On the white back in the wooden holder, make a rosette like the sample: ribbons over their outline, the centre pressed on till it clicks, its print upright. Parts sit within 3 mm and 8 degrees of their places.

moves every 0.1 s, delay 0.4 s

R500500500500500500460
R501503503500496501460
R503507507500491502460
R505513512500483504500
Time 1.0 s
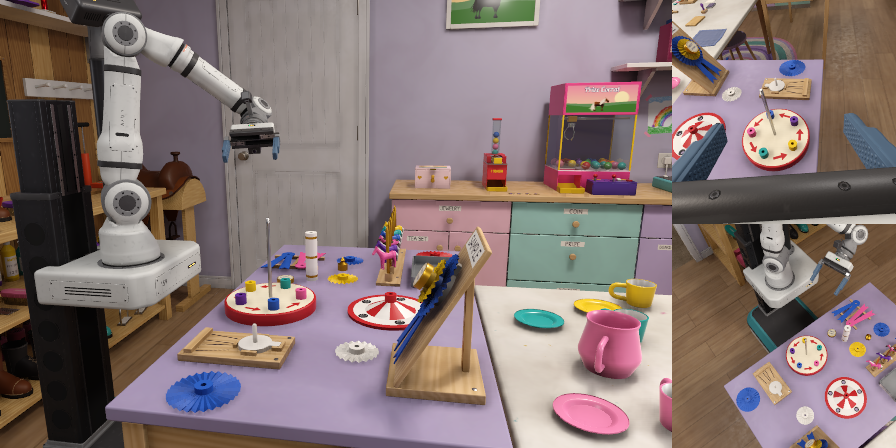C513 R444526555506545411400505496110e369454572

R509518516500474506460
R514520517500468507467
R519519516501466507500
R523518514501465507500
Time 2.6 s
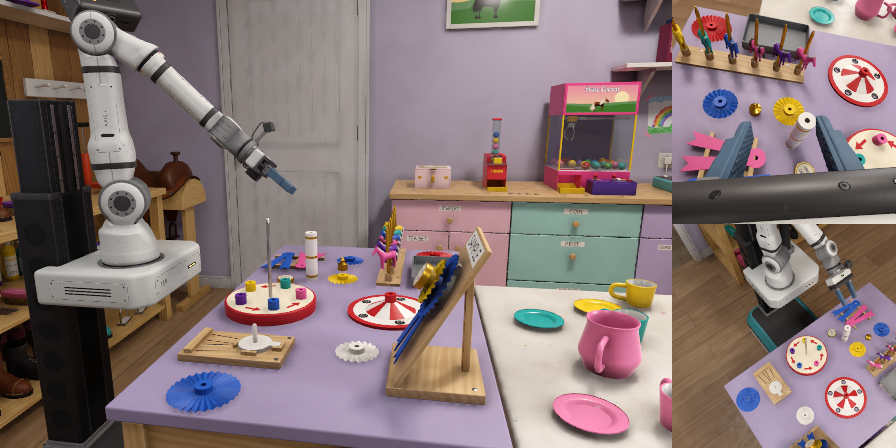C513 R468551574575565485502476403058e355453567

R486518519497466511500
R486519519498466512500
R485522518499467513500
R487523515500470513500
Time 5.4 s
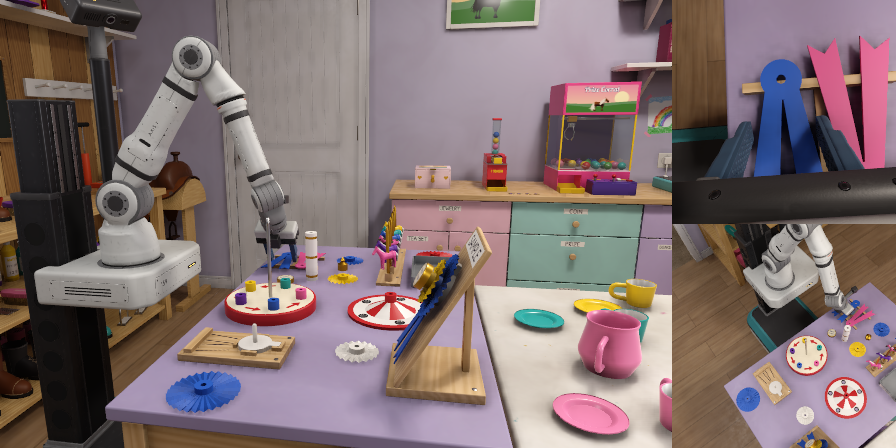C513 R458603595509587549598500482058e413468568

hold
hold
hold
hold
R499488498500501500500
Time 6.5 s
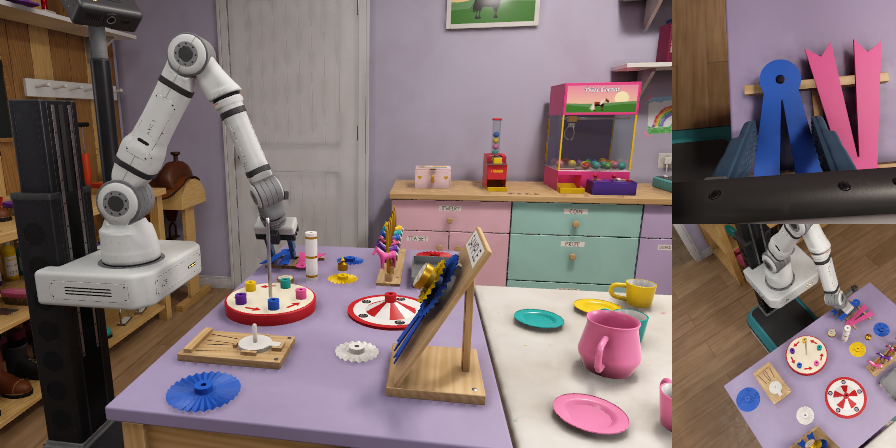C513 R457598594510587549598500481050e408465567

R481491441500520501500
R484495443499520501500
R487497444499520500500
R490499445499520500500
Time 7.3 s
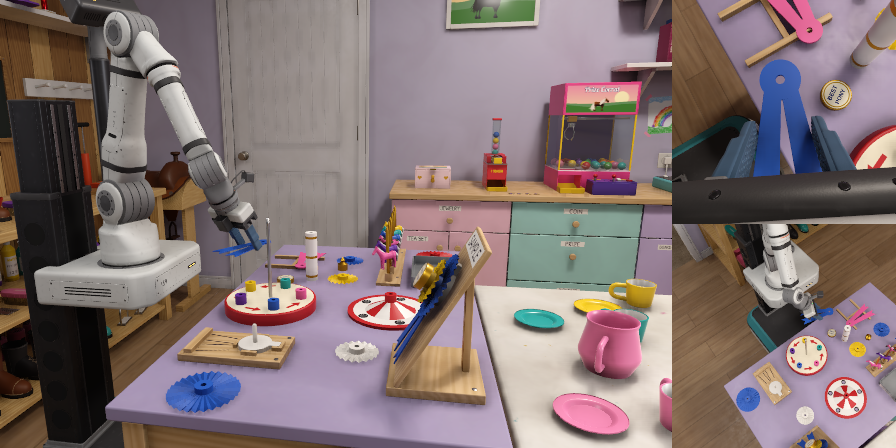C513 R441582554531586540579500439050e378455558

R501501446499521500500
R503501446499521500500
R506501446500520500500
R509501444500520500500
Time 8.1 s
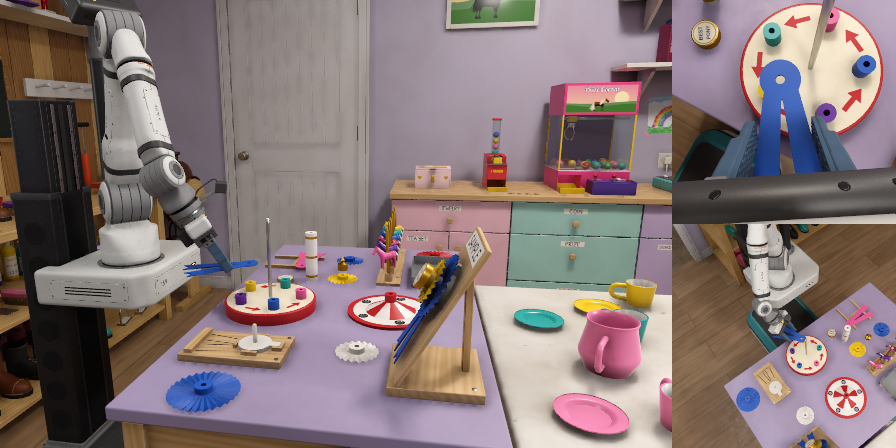C513 R437582511547586517533500406050e377457546

R521505436499517500500
R521508443499514500500
R518510453499511500500
R513511470500507500500
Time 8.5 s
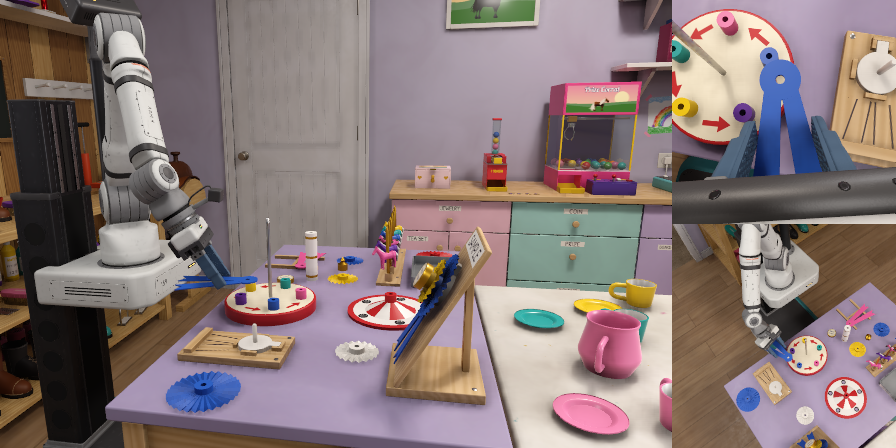C513 R441583486550587503505501400050e381461535

R507510484
R503506495
hold
hold
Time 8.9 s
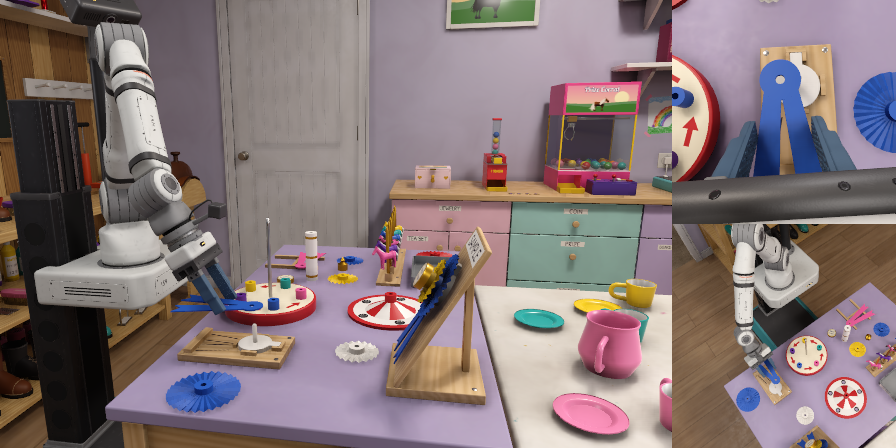C513 R448586462549587493485500401050e387468523

hold
R499501503
R498501505
R498501505
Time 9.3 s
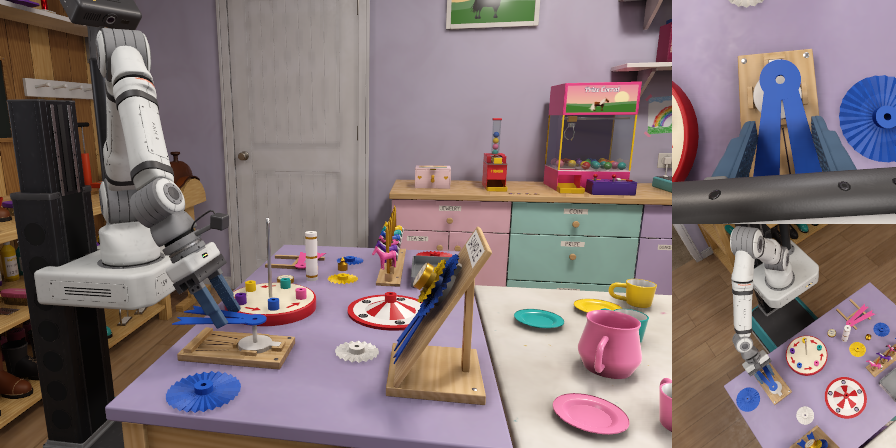C513 R450589458549587492482500402050e389471519

R499502504
R499504502
R500505500
R500505499500501500500
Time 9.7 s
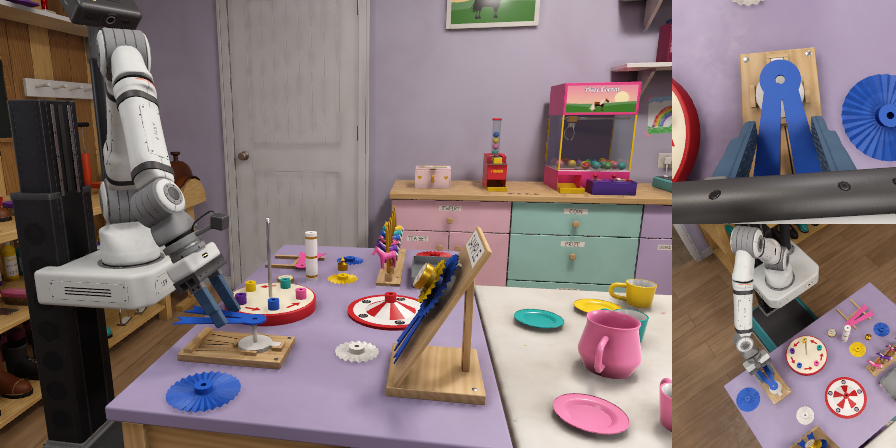C513 R449589459549587491482500402050e389470519

R500506500
R499507501
R500509500
R500511500
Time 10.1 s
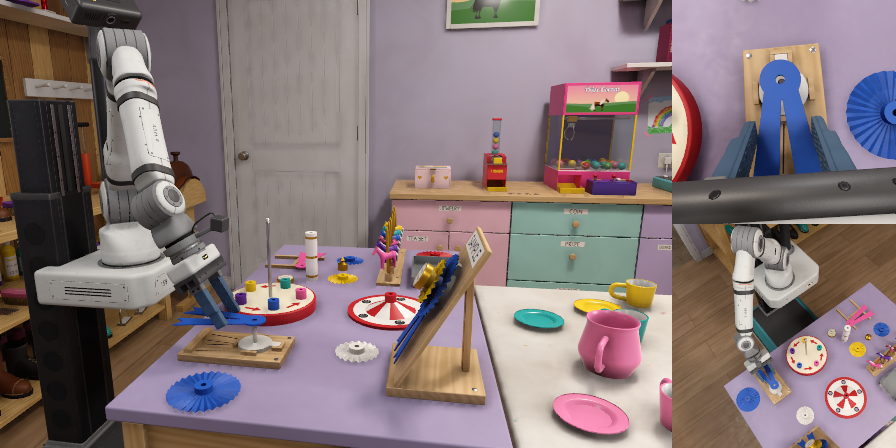C513 R449590460549587492482500402050e390471519

R500512500
R500512500
R500512500
R500509500
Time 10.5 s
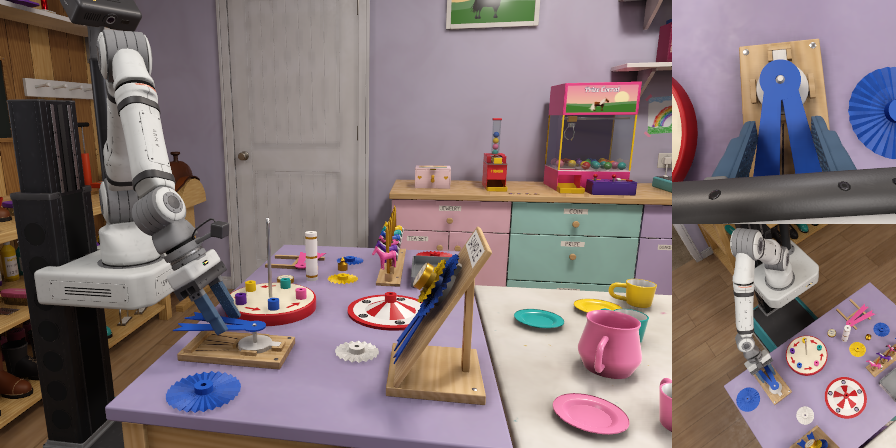C513 R449593460549587491482500402050e390472518

R500504500
R499501500
hold
R500500500
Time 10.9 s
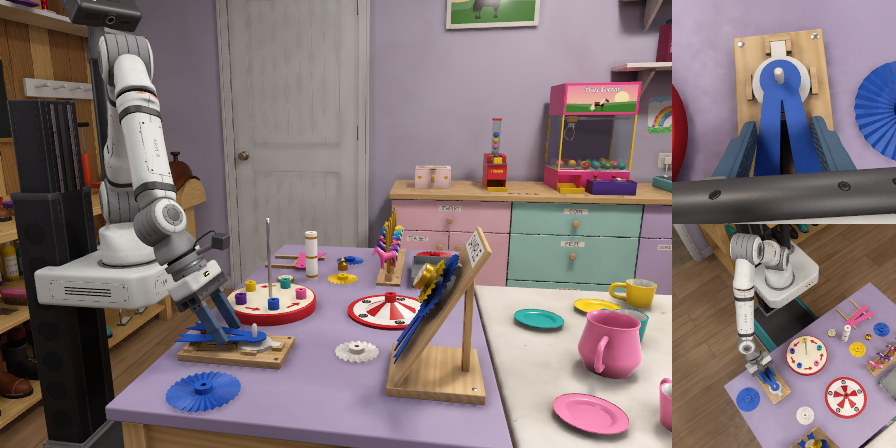C513 R449598460549587491482500402050e392474515

hold
R500500500500500500510
R500500500500500500508
hold
hold
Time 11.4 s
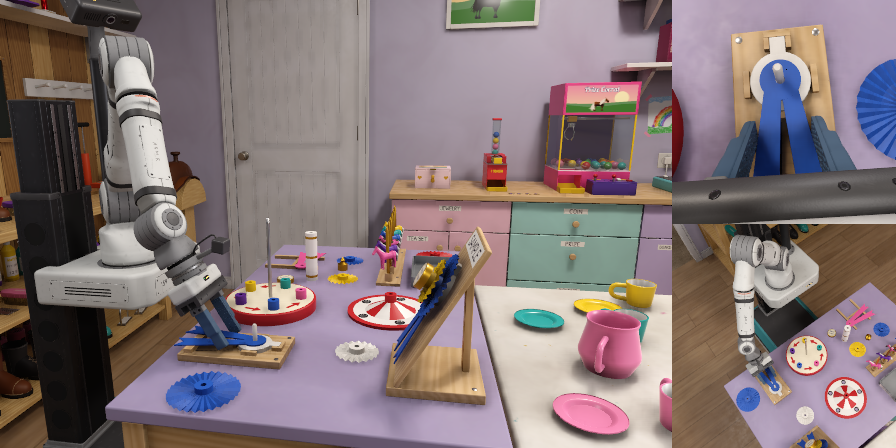C513 R449600460549587491482500402050e392475514

hold
hold
hold
hold
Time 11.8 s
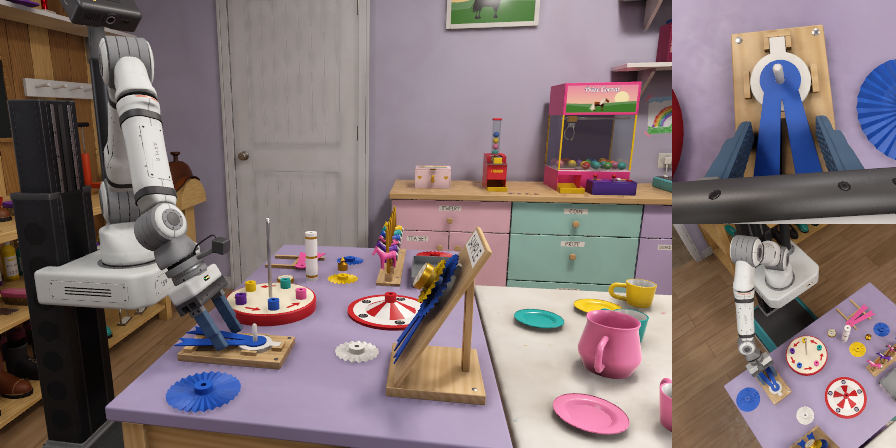C513 R449600460549587491482500402058e393475514

R500496498
R500491494500500500481
R499485481500504500500
R499481468500508499500
R500482460500513498500
R500485457499516498500
R499489455499518499500
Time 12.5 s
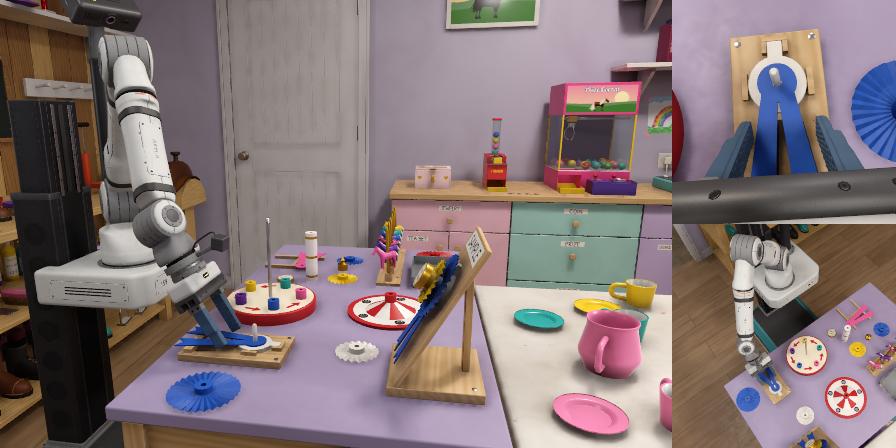C513 R449597458549587491481500402057e392475515

R499492455499517499500
R499497461499513498500
R500501470499509499500
R500504482499505500500
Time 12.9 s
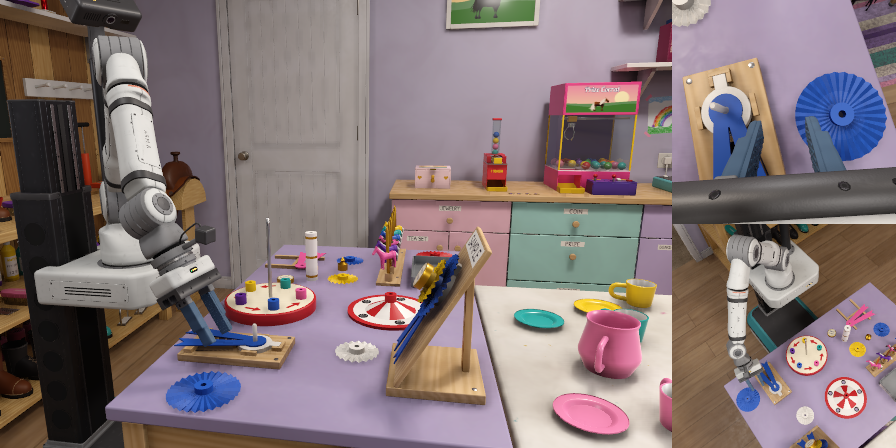C513 R448590442548586481463500407039e390475513

R500504492
hold
hold
R500500500
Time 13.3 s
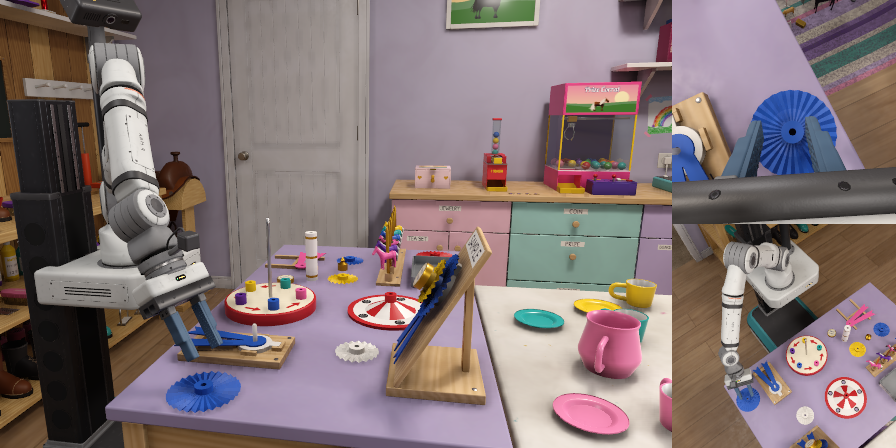C513 R447590427545585472447500415039e390479508

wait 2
R500504500
R500510500
R500518500
R500521500
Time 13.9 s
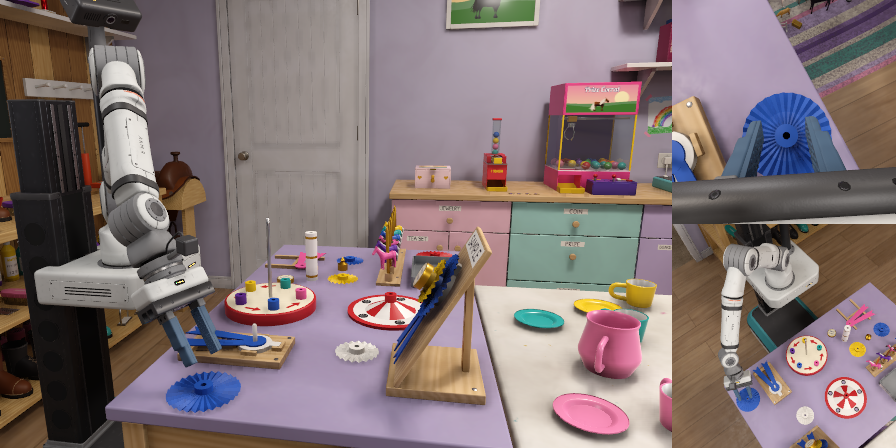C513 R447591426545585472447500415039e391480506

R500520500
R500515500
R500511500
R500507500
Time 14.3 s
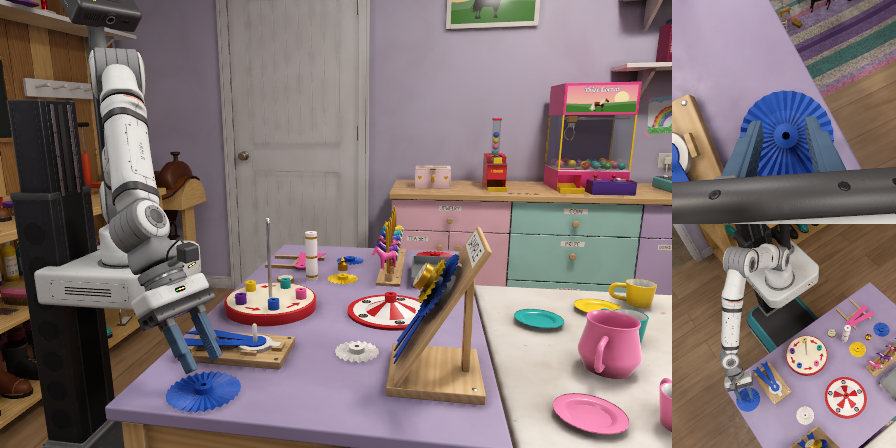C513 R447595426545585472447500415039e392482505

R500504500
hold
hold
hold
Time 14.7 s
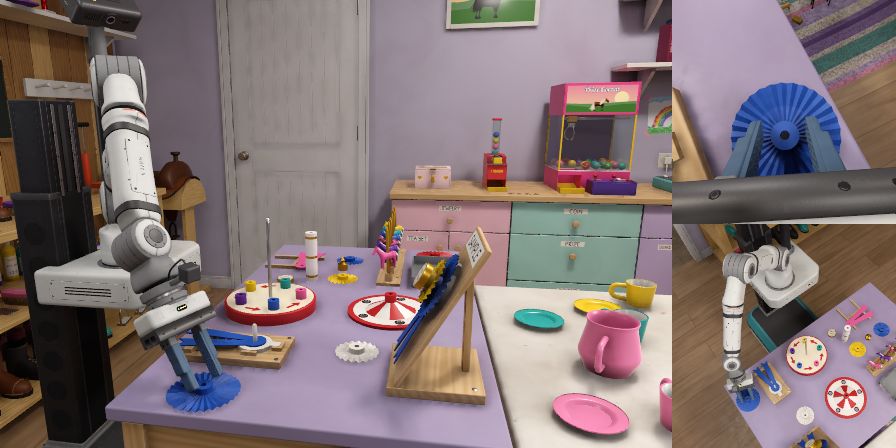C513 R447601426545585472447500415039e393486502

R500499500500500500485
hold
hold
hold
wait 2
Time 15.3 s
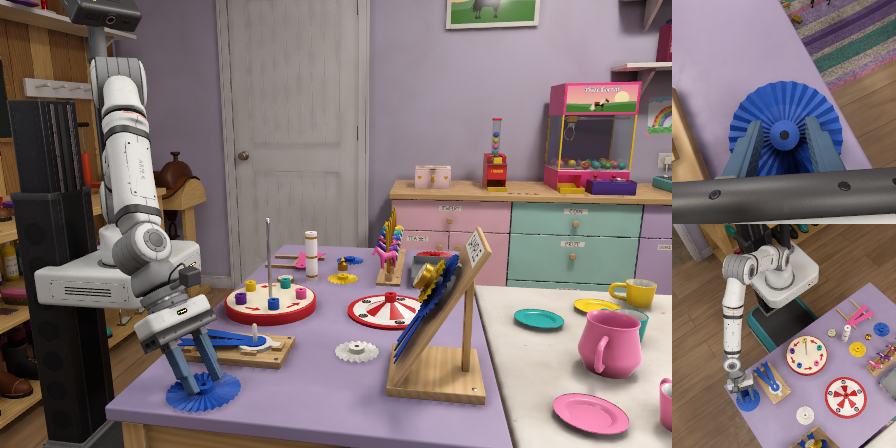C513 R447602426545585472447500415039e393486501

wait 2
R500492502499501499496
R502483505498504498500
R507472516497511496500
R512467527497519495500
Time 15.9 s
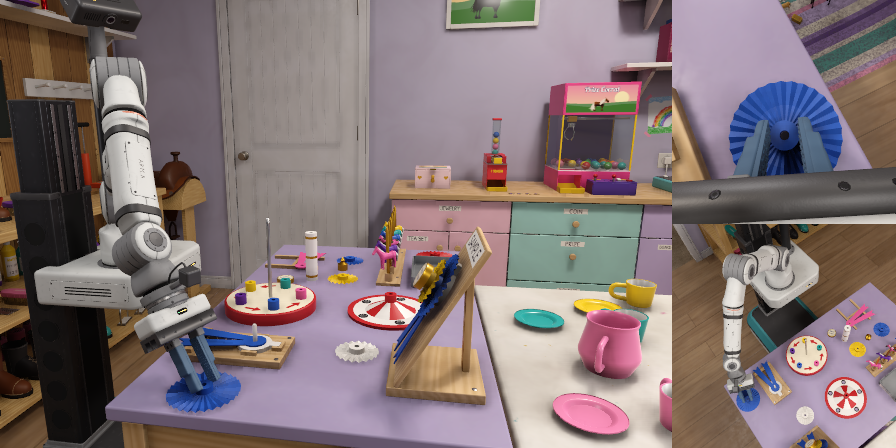C513 R447602426545585472447500415026e393486501

R514470536497525496500
R515478538498527498500
R513488533500523500500
R510494527502517501500
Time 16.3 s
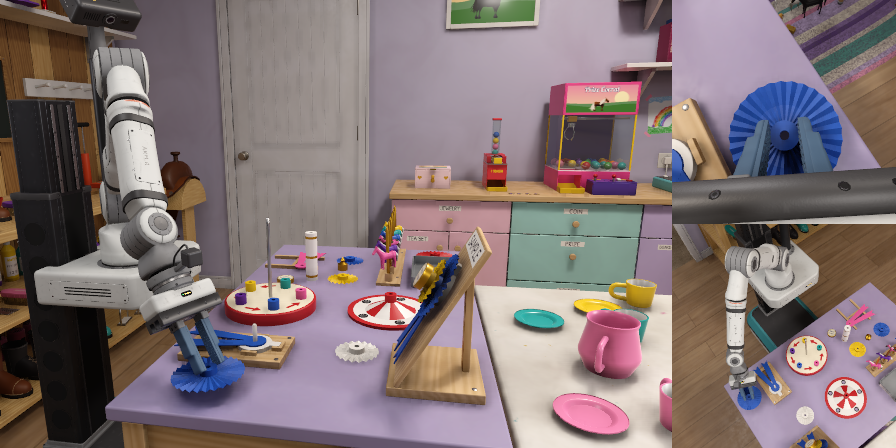C513 R449594430545582464438499421025e393481506

R508497523503513501500
R509497523504512501500
R510498524503511501500
R510500524504509501500
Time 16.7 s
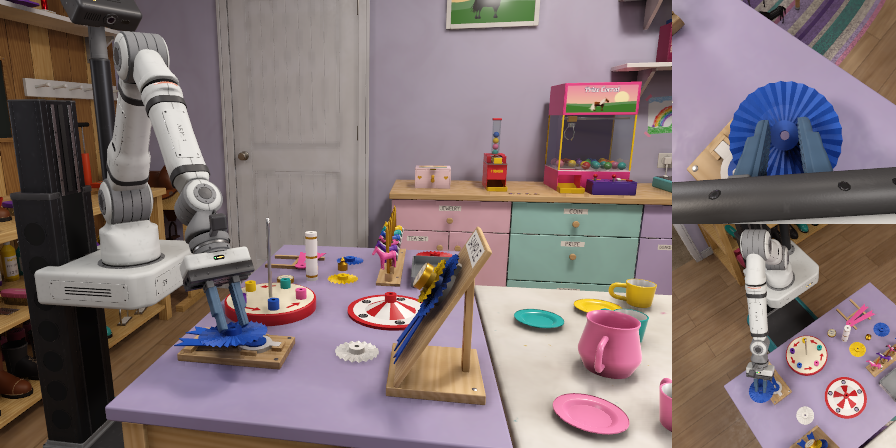C513 R455586444532580449415499447025e397472522

R507503518503506501500
R503505508502503501500
R500505501501501501500
hold
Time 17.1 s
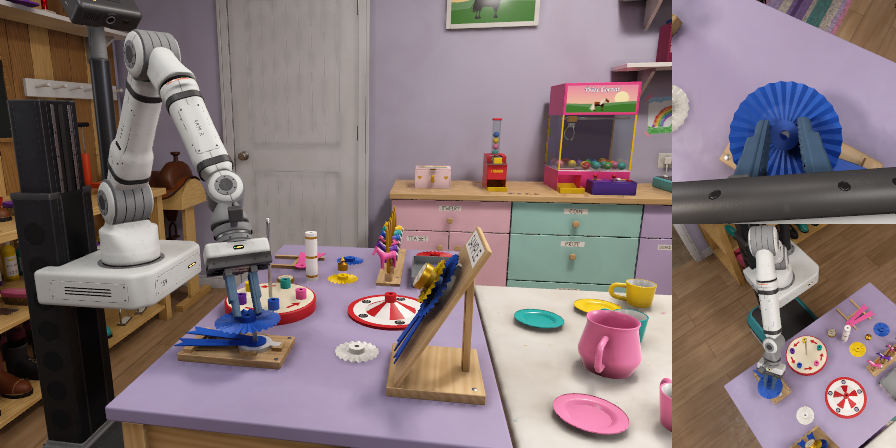C513 R459585453522582448408500462025e400470529

hold
R500501499
R500504499
R500505499
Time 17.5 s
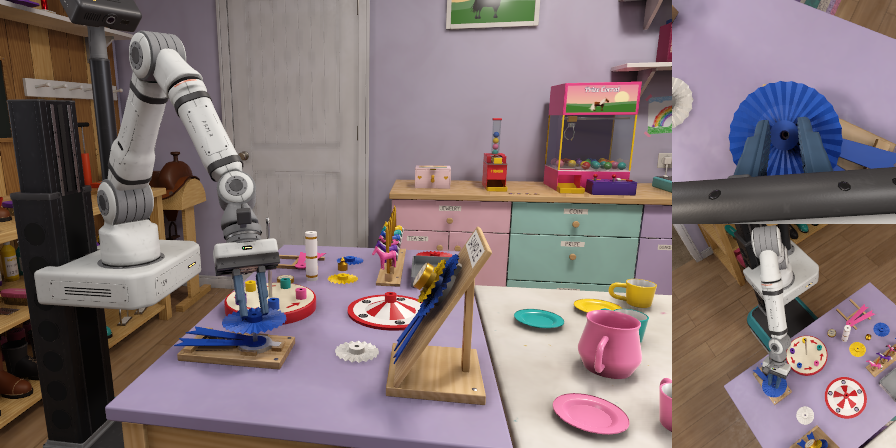C513 R461587456519584449406500465025e403471530

R500506500
R500507500
R500509500
R500511500
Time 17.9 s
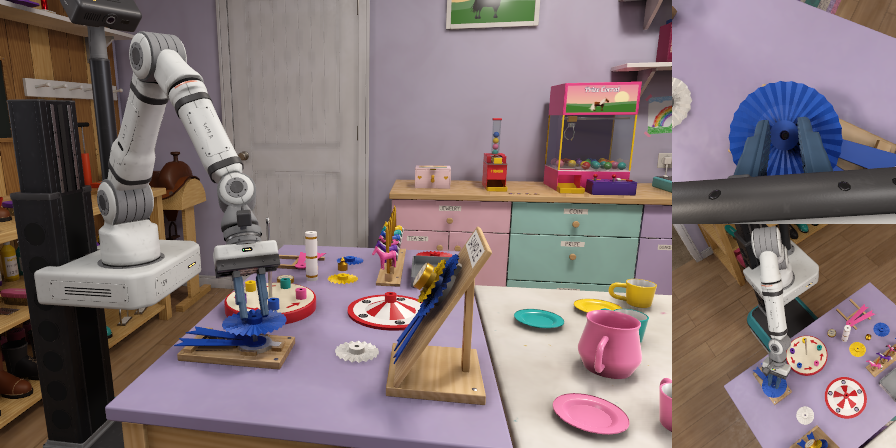C513 R461588456519584449406500465025e403471530

R500512500
R500511500
R500508500
R500505500
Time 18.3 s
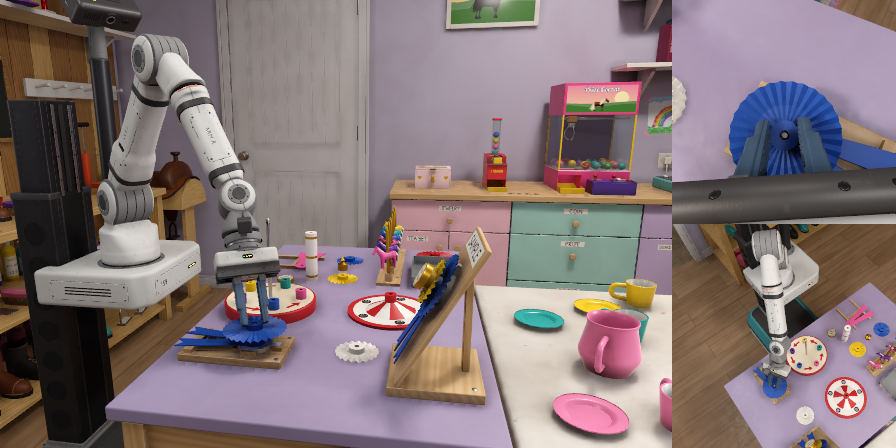C513 R461591456519584449406500465025e405472528

hold
hold
hold
R500500500500500500514
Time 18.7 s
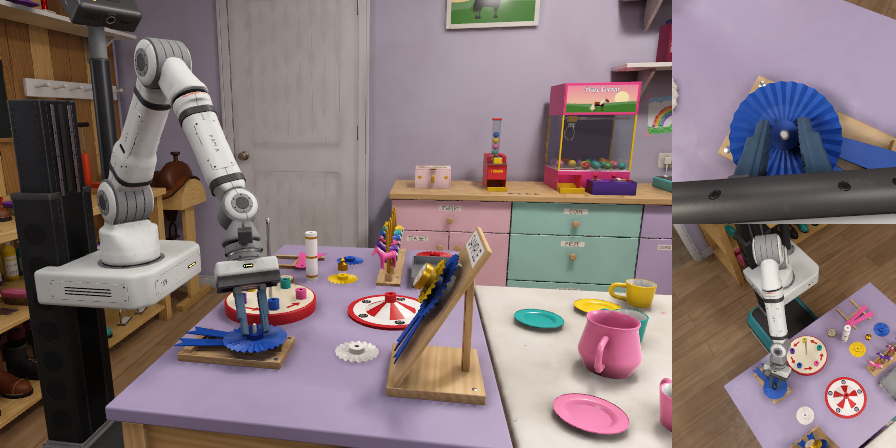C513 R461595456519584449406500465025e407474526

hold
hold
hold
hold
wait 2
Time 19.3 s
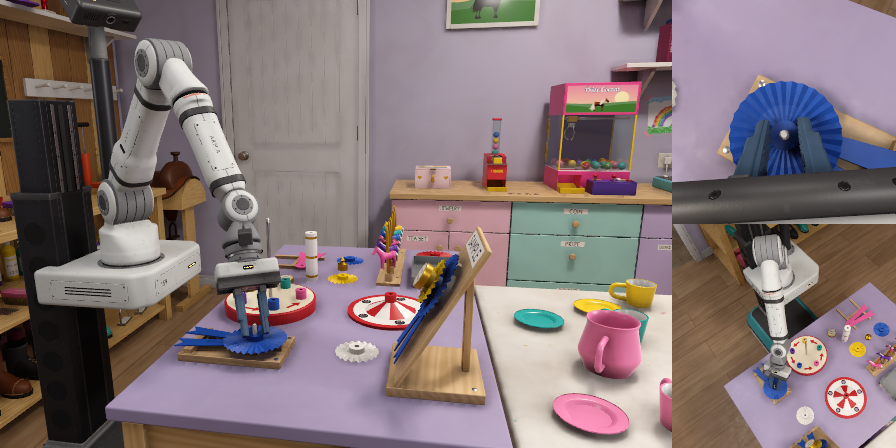C513 R461596456519584449406500465027e407475526

hold
R500491501
R503480503500501500500
R511467510500502500500
R522461519500503500500
R533463529500505500500
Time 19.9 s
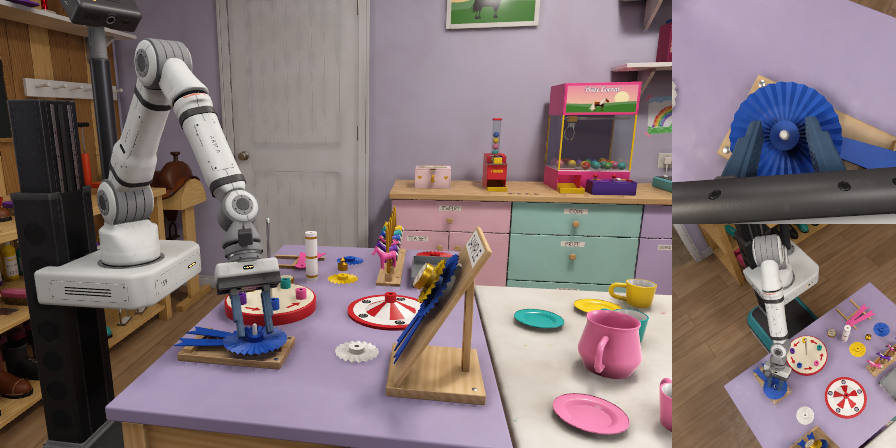C513 R461596456519584449406500465039e407475526

R539472537501506500500
R542483543501507500500
R542489546501508500500
R540494549500509501500
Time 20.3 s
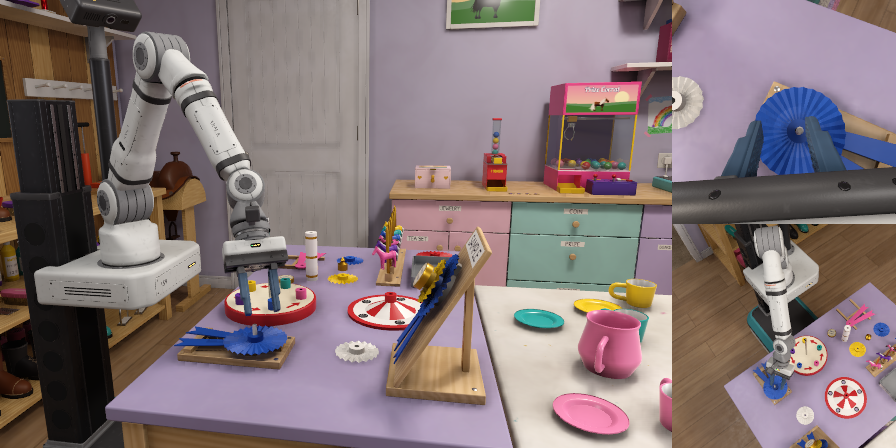C513 R466584460518584449405500468039e404470533

R538496551500509500500
R534499554501509500500
R530499556501509500500
R523501559501509500500
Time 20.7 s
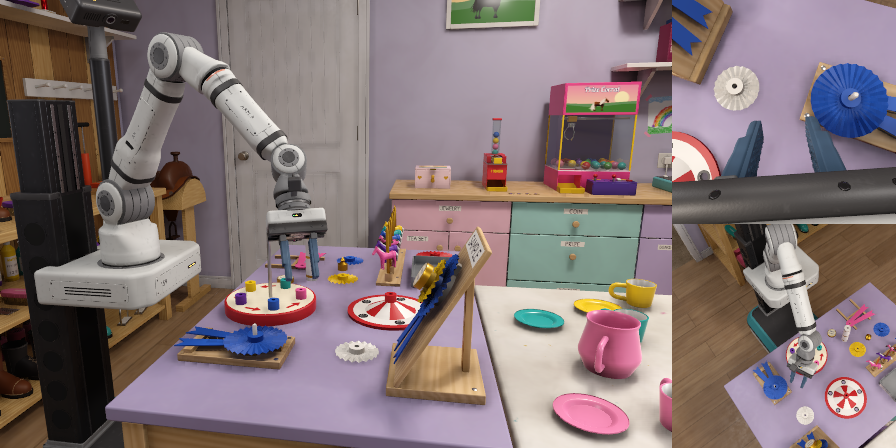C513 R483575475512584448403500477039e411470542

R517500562501509500500
R508500563501510500500
R503500564500509500500
R496502564500508500500
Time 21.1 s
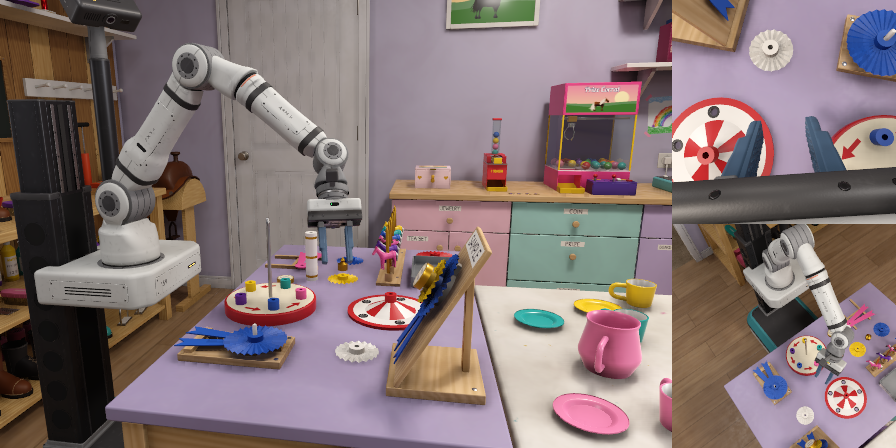C513 R499574497505585447400500491039e421475550

R492502564501508500500
R488504562501507500500
R486506558501506500500
R488510544501504500500
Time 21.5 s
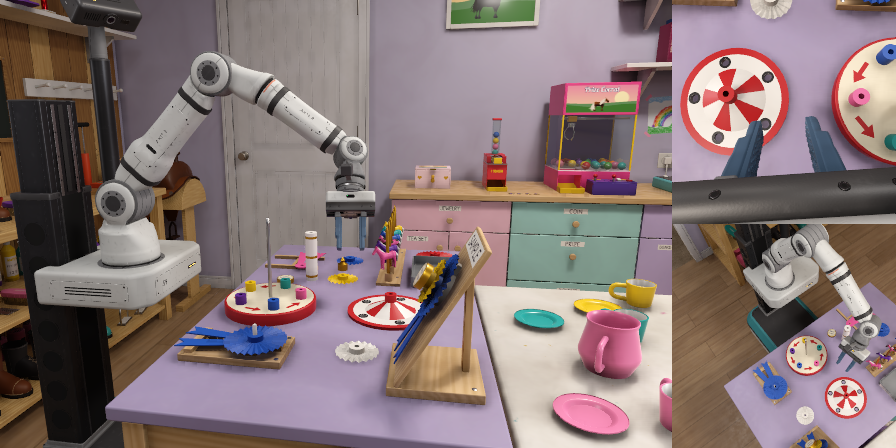C513 R505574522498585447400500504039e426477562

R492514529501503500500
R496515514
R498513505
R499507500
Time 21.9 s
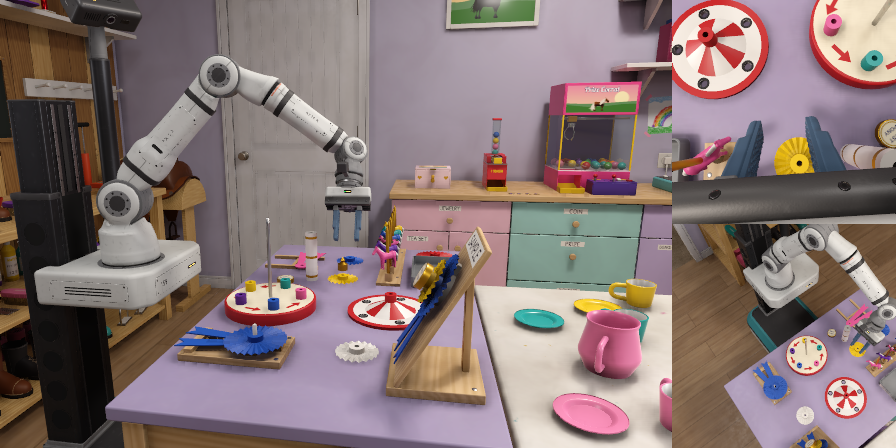C513 R502576548493585448401500514039e427478573

R500503499
hold
hold
R500508499
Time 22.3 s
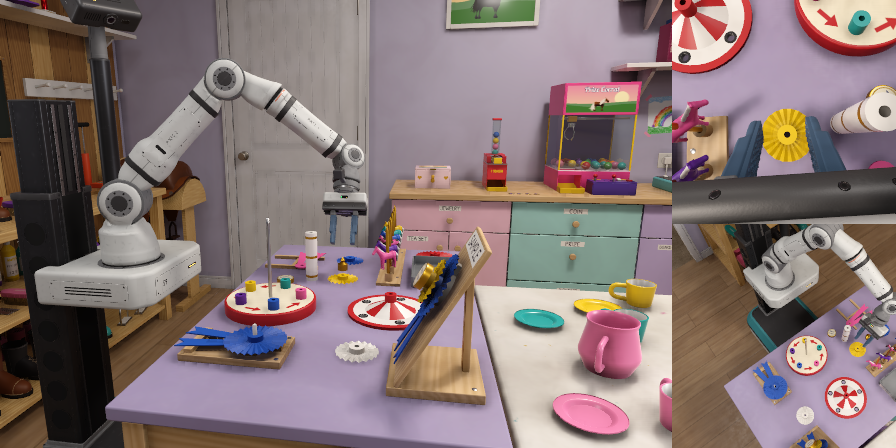C513 R500581556492585449401500517039e428480577

R500517499499500501500
R501531499497501501500
R501538500496500501500
R500535500497500500500
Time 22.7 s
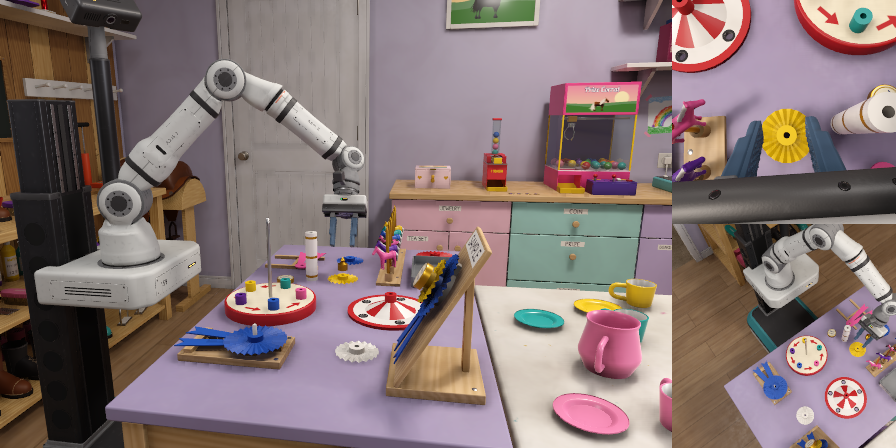C513 R500582556492585449401500517039e429480577

R499526500
R499516500
R500511501
hold
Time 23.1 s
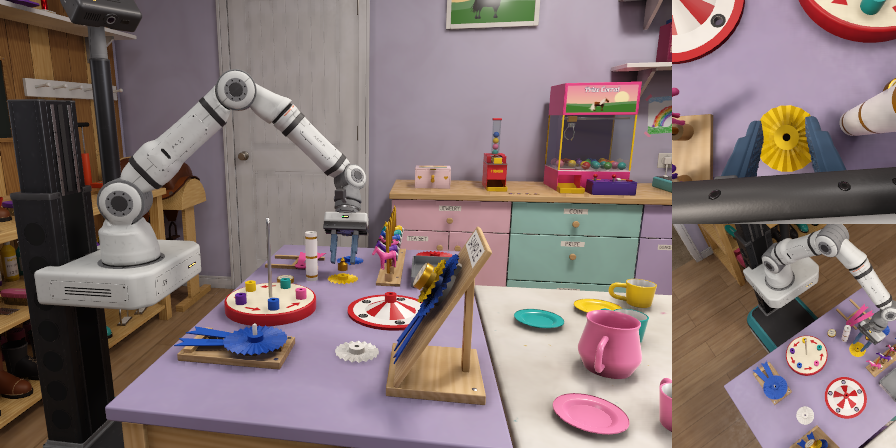C513 R500595556490583445401499517039e435486578

R500501500
hold
hold
R499500500500500500484
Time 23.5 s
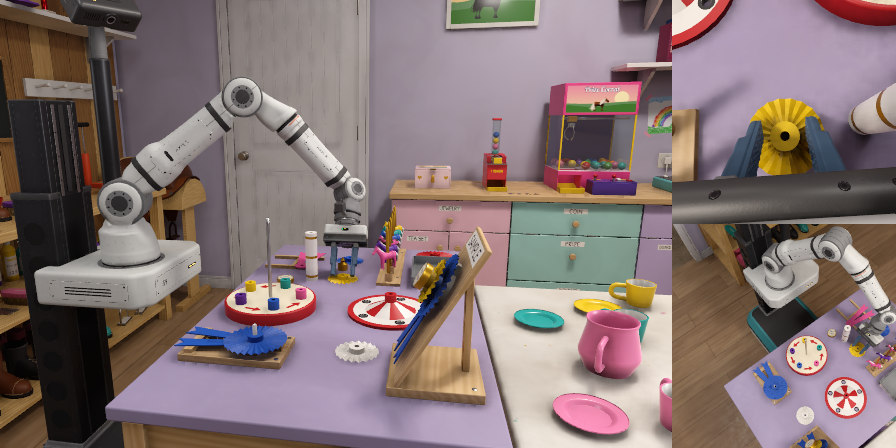C513 R500602556491583445401500517039e438490579

hold
hold
hold
hold
hold
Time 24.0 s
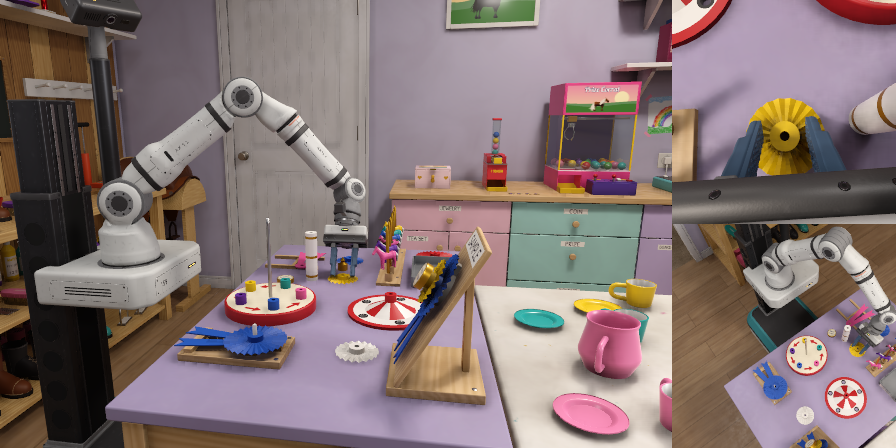C513 R500602556491583445401500517037e438490579

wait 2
R500487500500500500496
R501472500
R501454498500499500500
R502444494500497500500
R507441484500496500500
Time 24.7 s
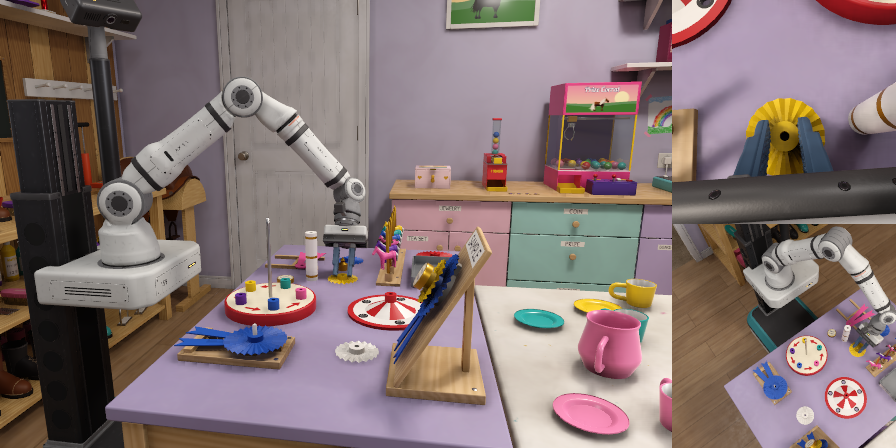C513 R500602556491583445401500517025e438490579

R512446473500496500500
R519460458499495501500
R524472447499494500500
R525484440499494500500
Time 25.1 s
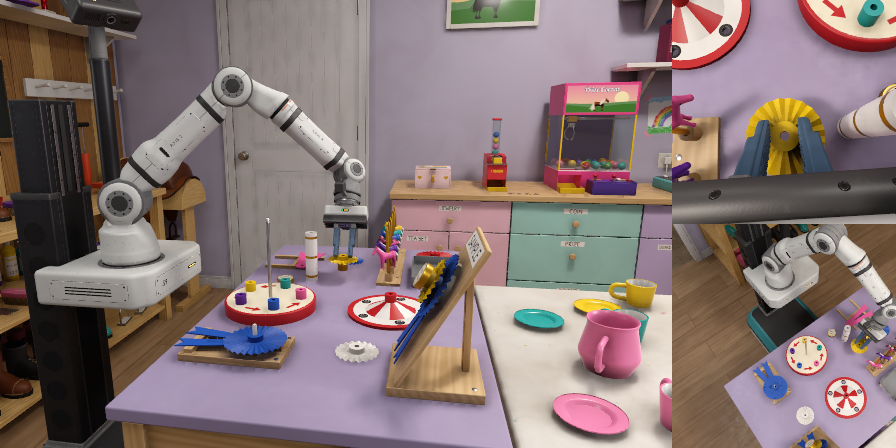C513 R501586555492583445401500515025e431482578

R523490438500493499500
R519494436500492499500
R514495435500492499500
R507498434499492500500
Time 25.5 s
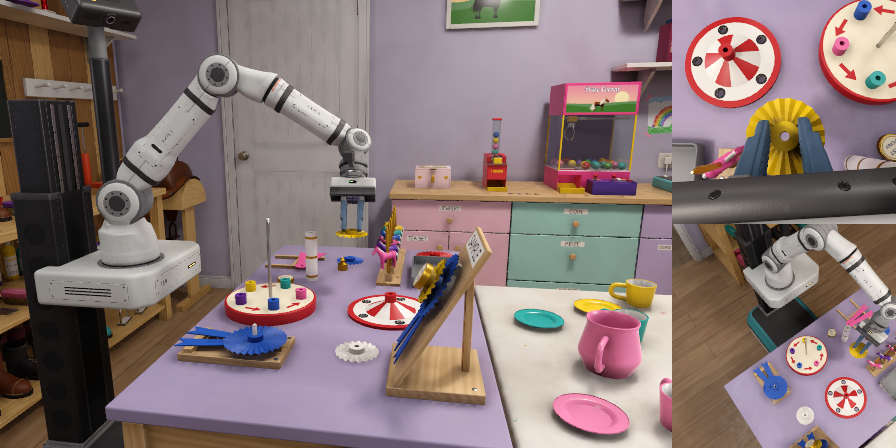C513 R507568539495583445400500508025e427478570

R499499434499492500500
R486500436499492499500
R474499440500492499500
R464499446500492500500
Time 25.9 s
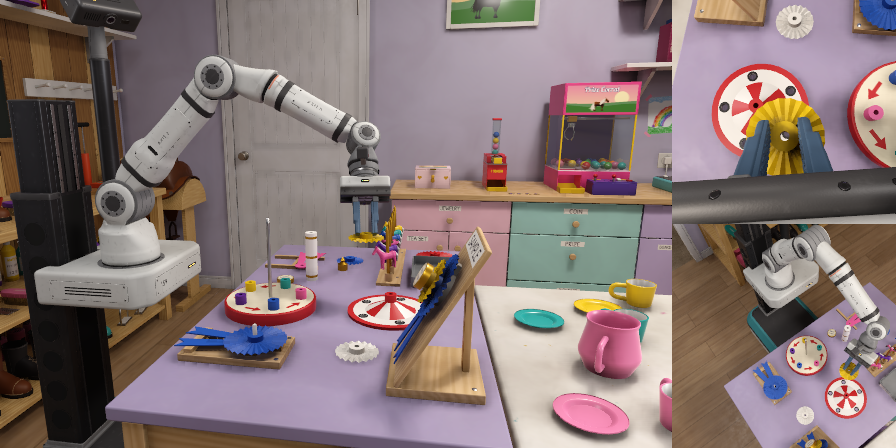C513 R513565512501583445400500498025e428480558

R457500451500492500500
R451502456499493500500
R447502460499493500500
R445505464500494500500
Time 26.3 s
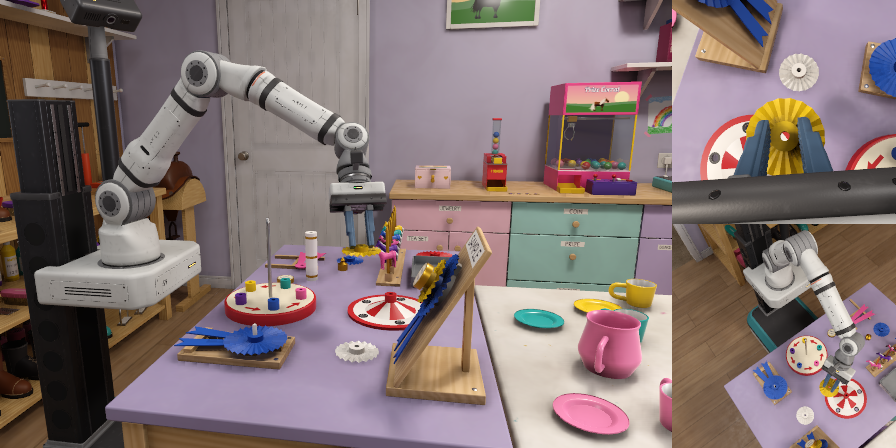C513 R507565486508583445401500486025e423478547

R445508467500494500500
R449516471500495500500
R455525476500496500500
R470534484500497501500
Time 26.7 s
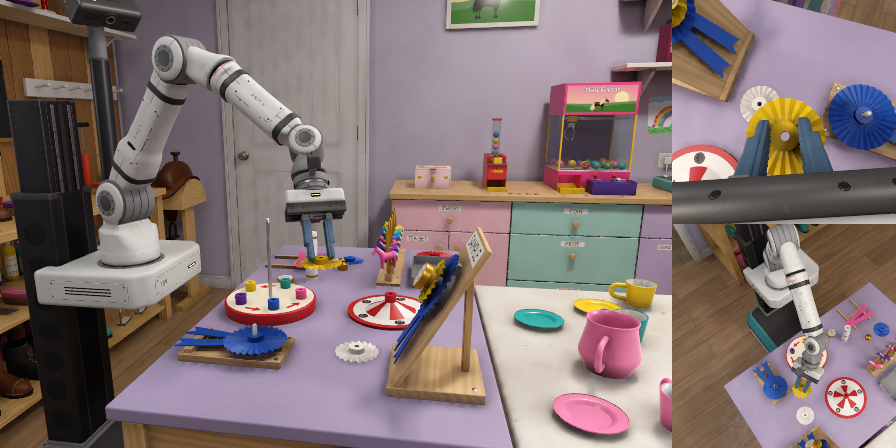C513 R487566469514583446403500476025e410470541

R485539492500497501500
R496534497
R499525500
R499512500
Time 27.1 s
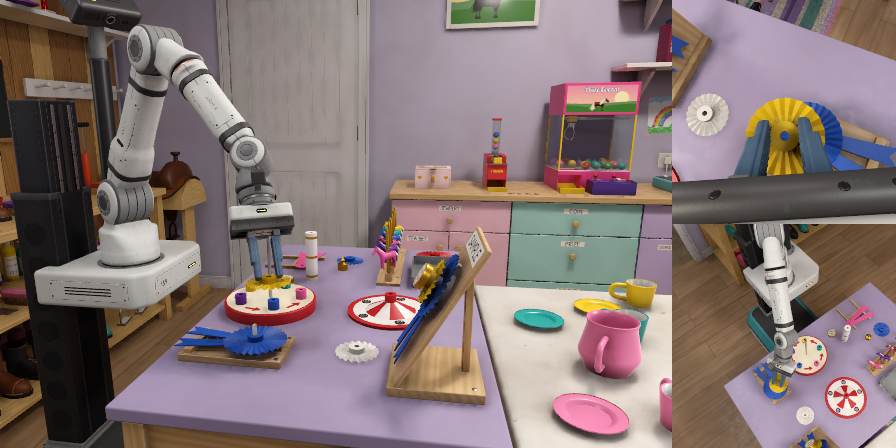C513 R465572458518583447405501468025e399466536

hold
hold
hold
hold
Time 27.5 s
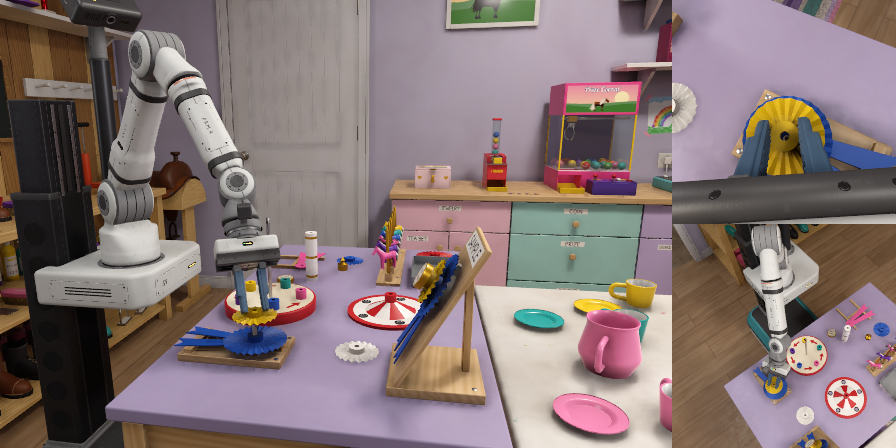C513 R461586456519583448406500466025e403470530

R500501500
R500503500
R500505501
R500506501
R500508500
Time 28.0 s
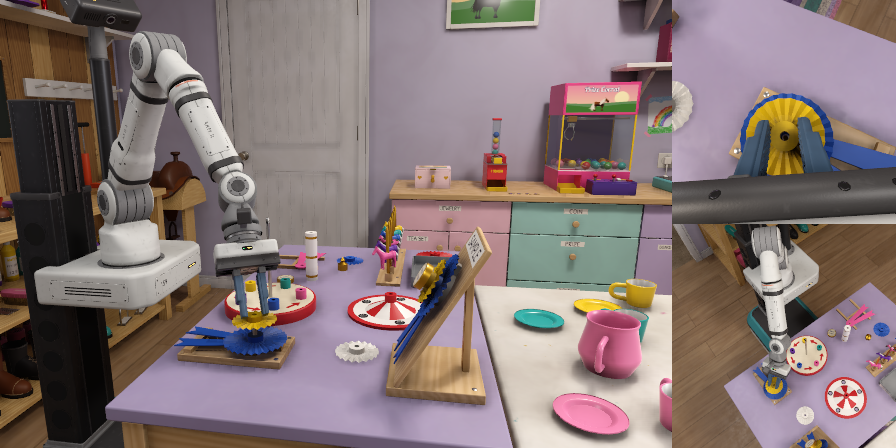C513 R461587456519583448406500466025e403471530

R500509500
R500508500
R500506500
R500505500
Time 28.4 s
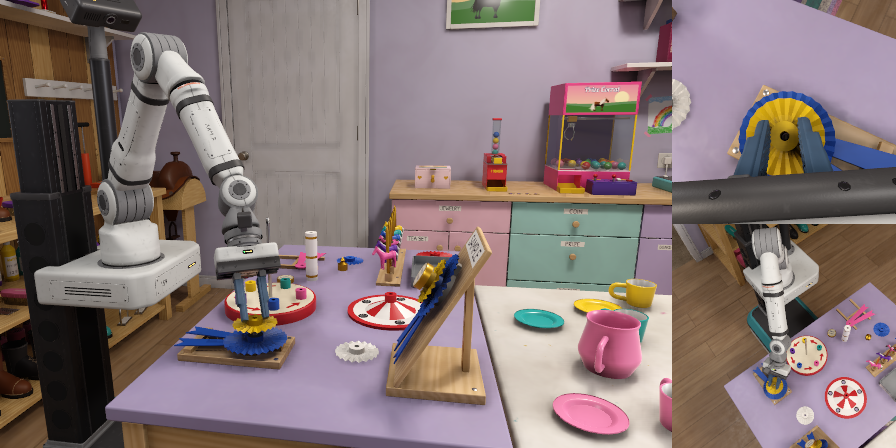C513 R461589456519583448406500466025e404472529

hold
R500501500
hold
hold
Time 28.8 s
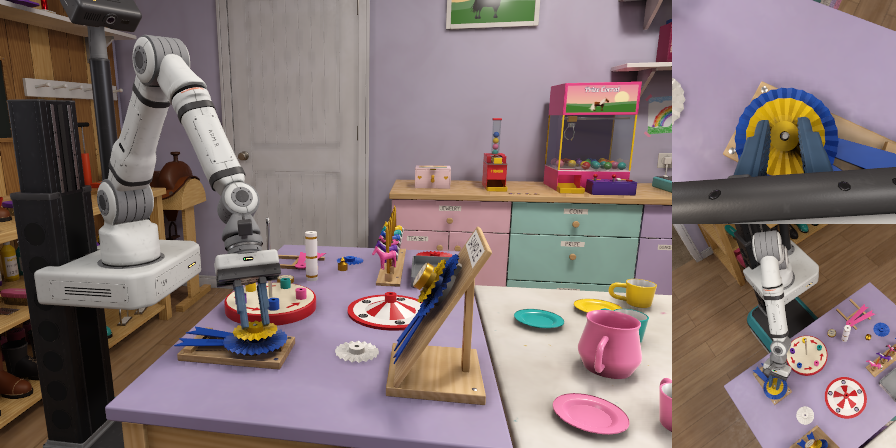C513 R461592456519583448406500466025e405473528

hold
R500499500500500500514
hold
hold
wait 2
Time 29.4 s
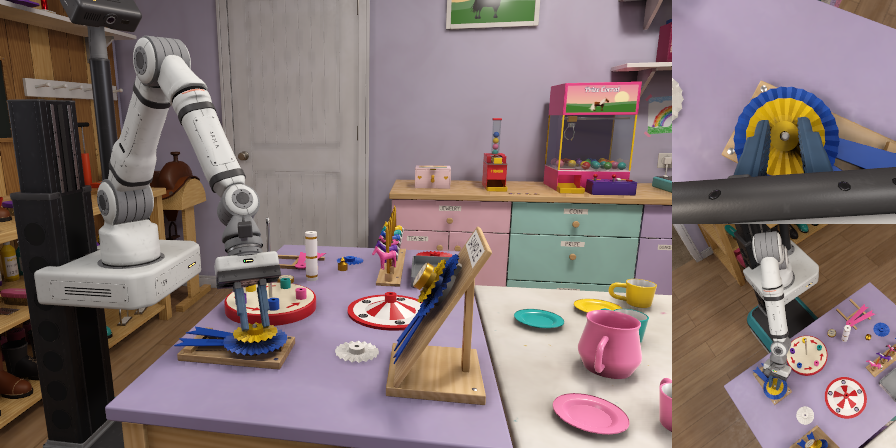C513 R461593456519583448406500466025e406473527

hold
hold
hold
R500491500
